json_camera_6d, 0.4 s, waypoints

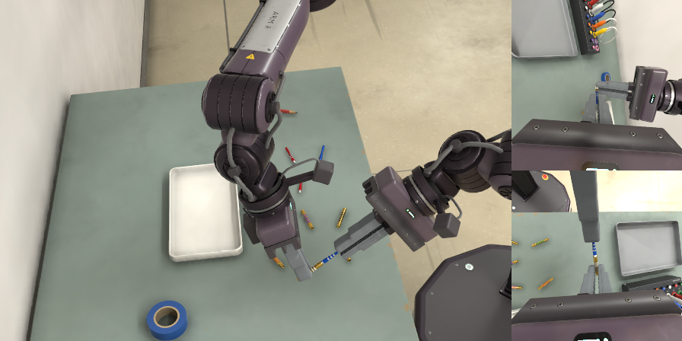R 67 142 1046, 39 79 47, 3 50 -87, 6. L 128 108 1030, -76 58 30, -65 -68 -34, 3. Camera 955, -7 -72 -69
{"right": {"position": [0.067, 0.142, 1.046], "rotation": [0.919, -0.356, -0.171, 0.031, 0.496, -0.868], "gripper": 0.006}, "left": {"position": [0.128, 0.108, 1.030], "rotation": [-0.007, 0.458, -0.889, -0.651, -0.677, -0.343], "gripper": 0.003}}

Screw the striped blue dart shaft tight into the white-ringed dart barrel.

{"right": {"position": [0.067, 0.142, 1.046], "rotation": [0.919, -0.355, -0.171, 0.031, 0.497, -0.867], "gripper": 0.000}, "left": {"position": [0.127, 0.108, 1.030], "rotation": [-0.508, -0.237, -0.828, -0.408, -0.780, 0.474], "gripper": 0.004}}
